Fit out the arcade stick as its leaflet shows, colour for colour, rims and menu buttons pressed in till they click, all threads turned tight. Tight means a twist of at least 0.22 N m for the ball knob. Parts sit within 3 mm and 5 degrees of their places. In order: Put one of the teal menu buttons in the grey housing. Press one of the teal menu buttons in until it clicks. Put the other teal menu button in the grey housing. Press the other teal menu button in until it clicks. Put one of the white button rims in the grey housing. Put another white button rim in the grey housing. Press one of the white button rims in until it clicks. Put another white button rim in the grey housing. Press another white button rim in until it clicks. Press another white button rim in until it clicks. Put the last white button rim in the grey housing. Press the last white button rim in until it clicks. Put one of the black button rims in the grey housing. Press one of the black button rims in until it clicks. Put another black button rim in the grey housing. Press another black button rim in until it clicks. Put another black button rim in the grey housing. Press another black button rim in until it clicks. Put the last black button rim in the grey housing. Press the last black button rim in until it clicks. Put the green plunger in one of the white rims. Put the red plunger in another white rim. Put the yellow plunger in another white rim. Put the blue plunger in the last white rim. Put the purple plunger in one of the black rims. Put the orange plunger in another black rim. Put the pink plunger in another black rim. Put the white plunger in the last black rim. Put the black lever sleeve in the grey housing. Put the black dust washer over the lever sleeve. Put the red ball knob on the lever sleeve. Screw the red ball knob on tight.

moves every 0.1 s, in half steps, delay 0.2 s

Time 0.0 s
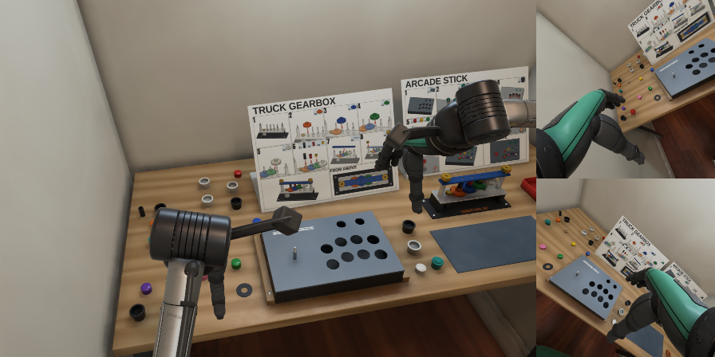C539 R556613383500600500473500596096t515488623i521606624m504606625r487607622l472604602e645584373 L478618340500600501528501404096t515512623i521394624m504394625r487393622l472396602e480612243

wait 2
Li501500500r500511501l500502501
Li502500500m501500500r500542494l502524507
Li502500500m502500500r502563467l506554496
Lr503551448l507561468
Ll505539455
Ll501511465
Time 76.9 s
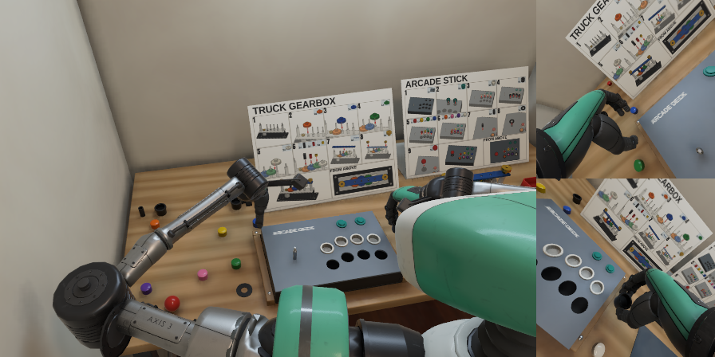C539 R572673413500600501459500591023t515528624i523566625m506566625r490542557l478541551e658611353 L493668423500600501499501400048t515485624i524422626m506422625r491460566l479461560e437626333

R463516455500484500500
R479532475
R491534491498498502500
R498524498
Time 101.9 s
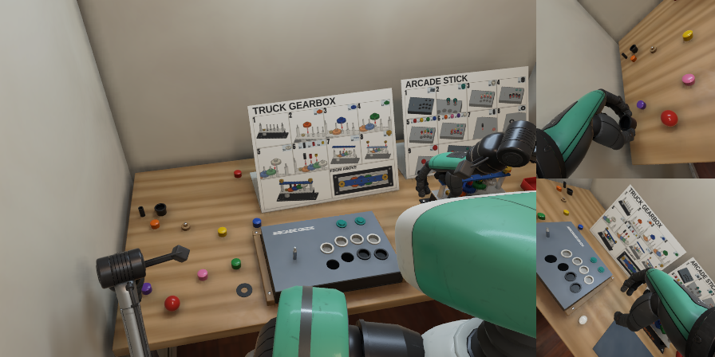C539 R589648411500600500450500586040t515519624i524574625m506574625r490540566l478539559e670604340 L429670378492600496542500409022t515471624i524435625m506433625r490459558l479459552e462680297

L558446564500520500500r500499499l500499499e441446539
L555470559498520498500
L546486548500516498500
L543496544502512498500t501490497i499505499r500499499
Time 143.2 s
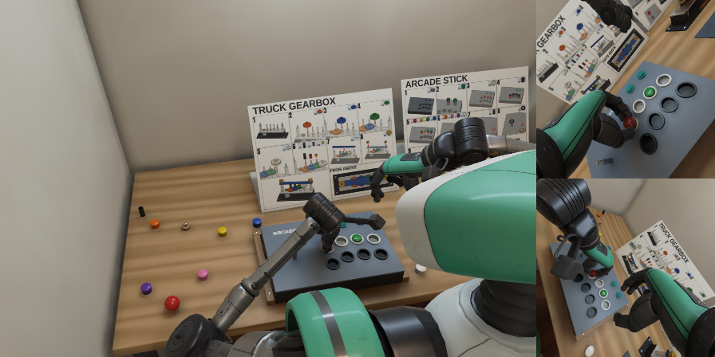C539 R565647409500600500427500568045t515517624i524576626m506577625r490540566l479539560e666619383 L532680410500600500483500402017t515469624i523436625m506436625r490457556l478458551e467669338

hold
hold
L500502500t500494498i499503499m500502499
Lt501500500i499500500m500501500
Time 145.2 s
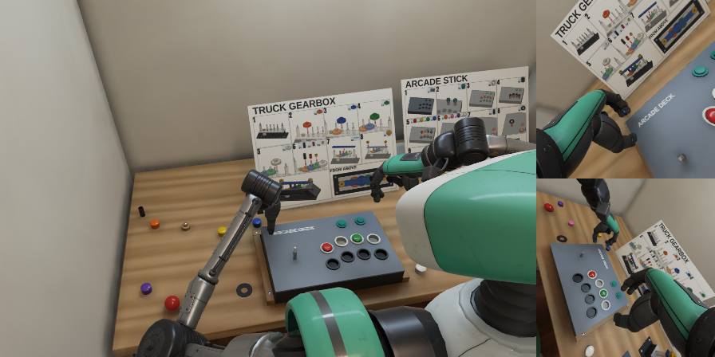C539 R565647409500600500427500568045t515517624i524576626m506577625r490540566l479539560e666619383 L491675426501600499504499400040t515480624i524426625m506425625r490460566l478460559e457661332

L400524538502486502500
L407530536502486502500
L428536529500488502500
L451540520500490500500
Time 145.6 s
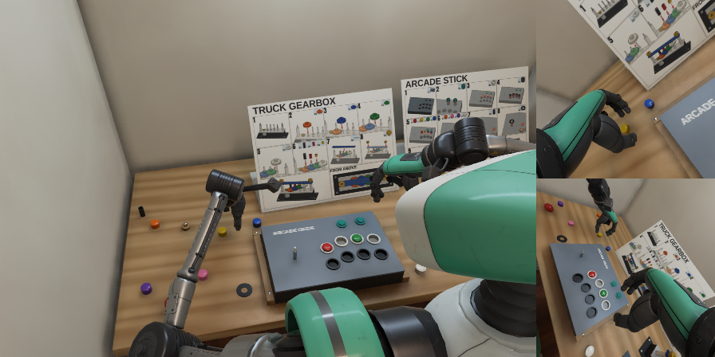C539 R565647409500600500427500568045t515517624i524576626m506577625r490540566l479539560e666619383 L473680433500600500512500401040t515480624i524426625m506425625r490460566l479461560e456660331

L477534509502494500500
L492524501
L500510500
hold
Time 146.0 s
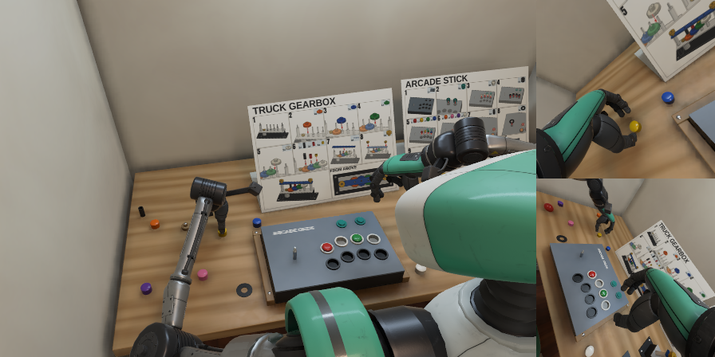C539 R565647409500600500427500568045t515517624i524576626m506577625r490540566l479539560e666619383 L466687435501600500517500401040t515480624i524426625m506425625r490460566l479461560e456661330

L502500500
hold
hold
hold
hold
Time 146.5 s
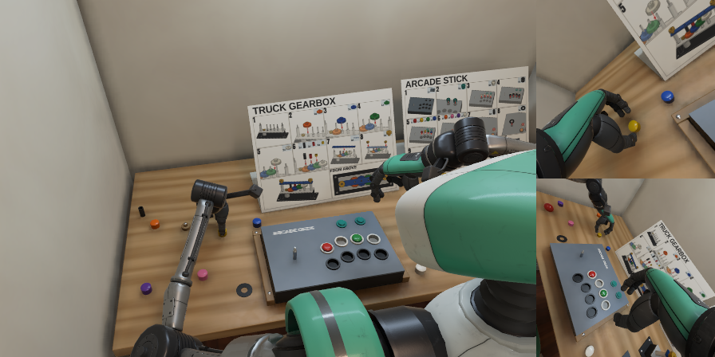C539 R565647409500600500427500568045t515517624i524576626m506577625r490540566l479539560e666619384 L466687436500600500517500401040t515480624i524426625m506425625r490460566l479461560e456661330

hold
hold
L500500498
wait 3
L498510498
L499520496500500502500
L499526496
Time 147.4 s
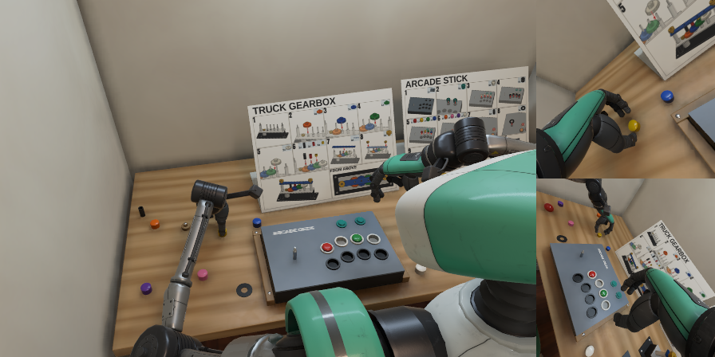C539 R565647409500600500427500568045t515517624i524576626m506577625r490540566l479539560e666619383 L466689435500600500517500401040t515480624i524426625m506425625r490460566l479461560e456661330

L500524498
L500520500
L500514500
L500508500
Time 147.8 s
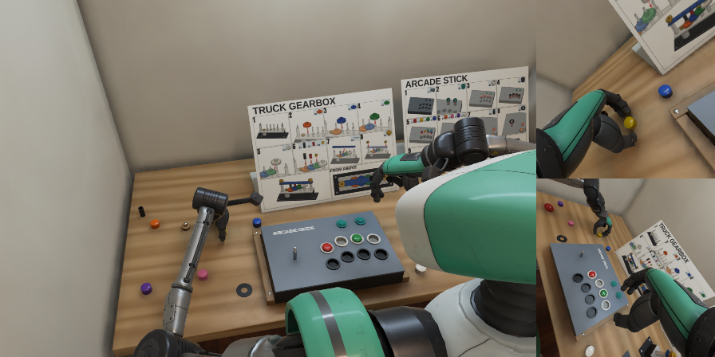C539 R565647409500600500427500568045t515517624i524576626m506577625r490540566l479539560e666619383 L466693435500600500517500401040t515480624i524426625m506425625r490460566l479461560e457663329

hold
hold
R524500505 L502496500t500495500i500505500m500505500
R549500510 L504488501t500489500i500511500m500511500
R577500516 Lt500489500i500511500m500512500
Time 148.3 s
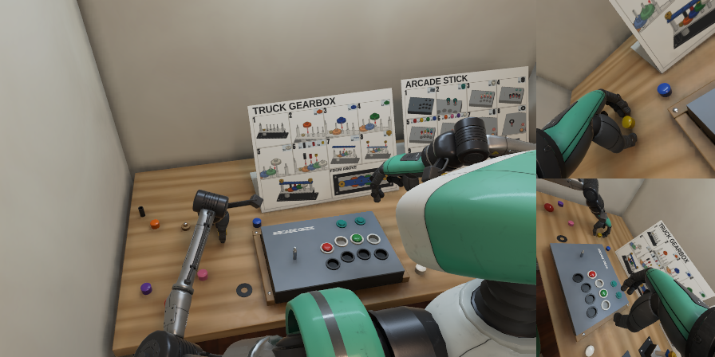C539 R566647409500600500426500568045t515517624i524576626m506577625r490540566l479539560e667619382 L466694435500600500517500401040t515480624i524426625m506425625r490460566l479461560e457663329

R591500516498500500500 Lt500489500i500511500m500511500
R583498513 Lt501498500i499501500m500501500l500500499
R561498510 Lt501493498i499502499m500502498r500500498l500500498
R531500506 Lt501488496i499503498m500504497r500500497l501500497
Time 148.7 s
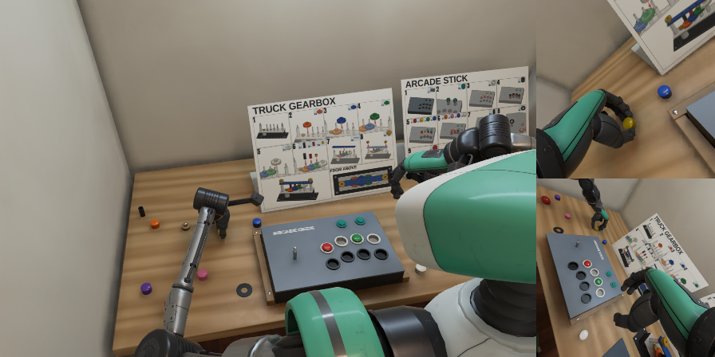C539 R584647413500600500427500568045t515517624i524576626m506577625r490540566l479539560e679621370 L467692435500600500517500401019t515471625i524438626m506437626r490460566l479461560e457663329

Li499505498
L500498500t501489497i499507498m500507498r500500497l501500497
L500492500r500500497
L502472498t500493498i499505499m500505499l500500497
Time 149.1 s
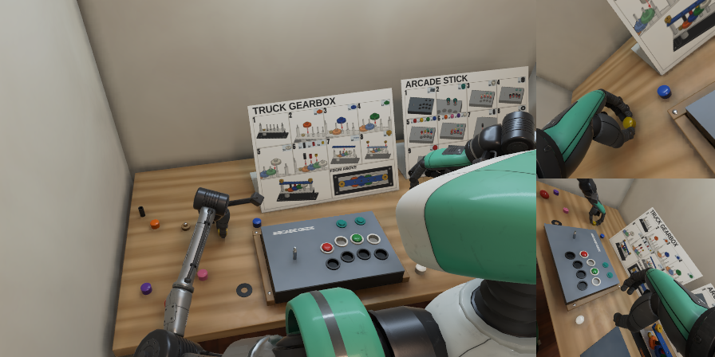C539 R588648413500600500427500568045t515517624i524576626m506577625r490540566l479539560e682621367 L466692435500600500517500401017t515469624i524437625m506436625r490460563l480461557e457663329

L510452497r500500497
L534436490500504500500l500500498
L558430485498510500500r500500497l500499498e496482516
L581438478498514500500
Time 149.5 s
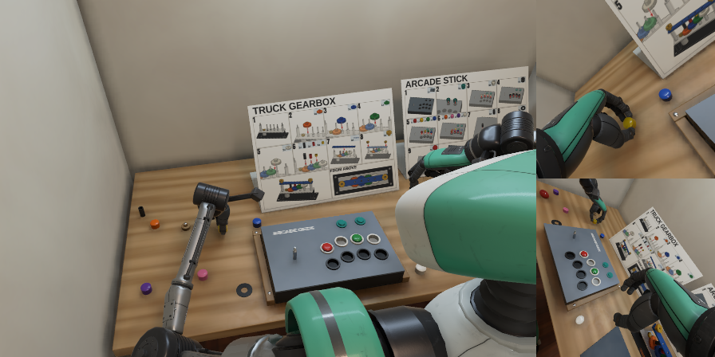C539 R588647413500600500427500568045t515517624i524576626m506577625r490540566l479539560e682621367 L469684434500600500516500401017t515470624i524437625m506437625r491460560l479461554e456661330

L594450474500514500500t500490497r499499498
L600464473500512498500t500489497i499505499m500505498l500499499
L602470473498512498500t500488497i499506499m500506498
L604476473498512500500r500499499l500499499
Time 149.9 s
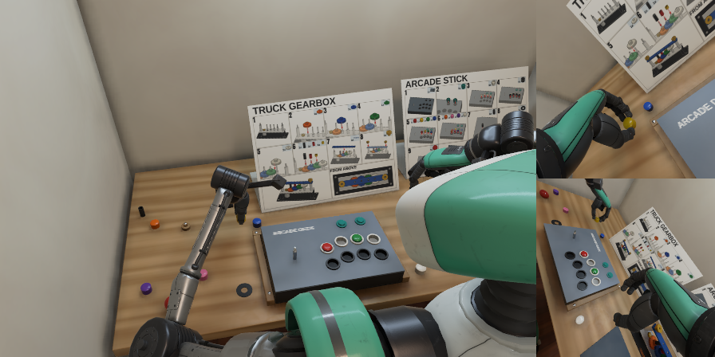C539 R588648413500600500427500568045t515517624i524576626m506577625r490540566l479539560e682621367 L488673429499600500507500400017t515469624i524437625m506437625r490459557l479460552e457660334

L606478473500514500500i499506498l500499499
L605480471500514500500m499506497r500498499
L605480471500512498500
L607486471498512500500
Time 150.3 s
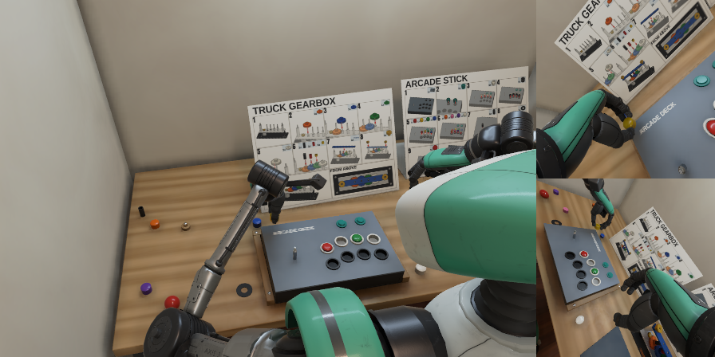C539 R588648413500600500427500568045t515517624i524576626m506577625r490540566l479539560e682621367 L510669423499600500498500400017t514469624i524438625m506437625r490458556l478459551e463662341

L607492471498514500500
L603506471500516500500
L594522474500518498500
L567538480t501490497i500504499m500504499
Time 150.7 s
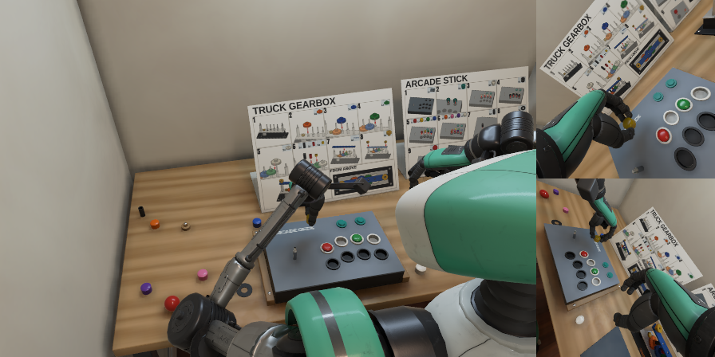C539 R588648413500600500427500568045t515517624i524576626m506577625r490540566l479539560e682621367 L531667418499600500488500401017t514469624i524438625m506437625r490457556l478459551e472664349

L538546489t501492498i500503499
L515540494
L504528499e493504491
L500512500i499504499e493498495
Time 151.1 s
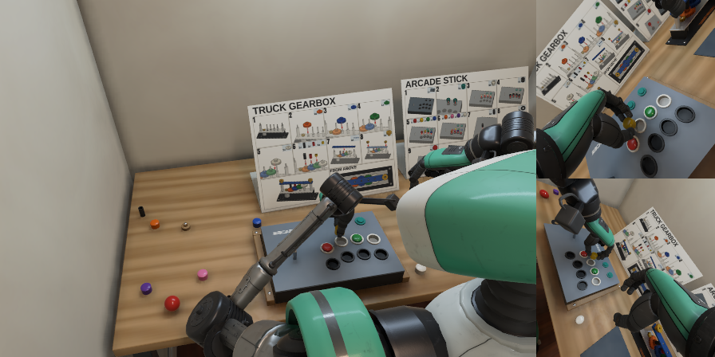C539 R588648413500600500427500568045t515517624i524576626m506577625r490540566l479539560e682621367 L541675415500600500483500401017t515469624i524437625m506437625r490457556l478459551e476668348

hold
hold
hold
hold
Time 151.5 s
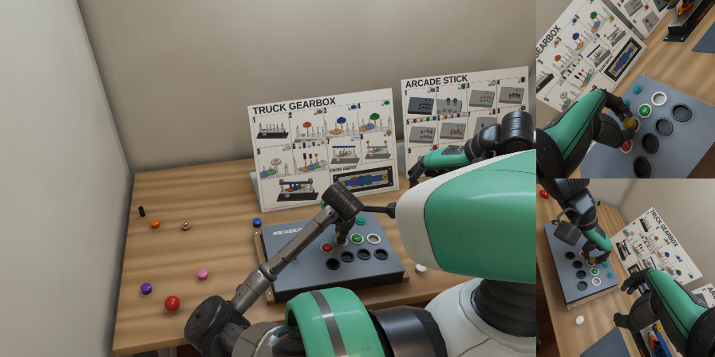C539 R588648413500600500427500568045t515517624i524576626m506577625r490540566l479539560e682621367 L541677415500600500483500401017t515469624i524437625m506437625r490457556l478459551e475668347

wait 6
L502504498
L504508497
L502508498
L500506500t499493498
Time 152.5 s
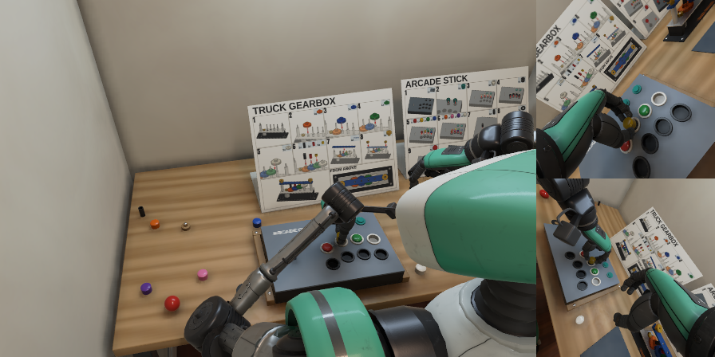C539 R588648413500600500427500568045t515517624i524576626m506577625r490540566l479539560e682621367 L542679415500600500483500401017t515469624i524437625m506437625r490457556l478459551e475669347

L498506502
L500506502
L500506502
L500508500
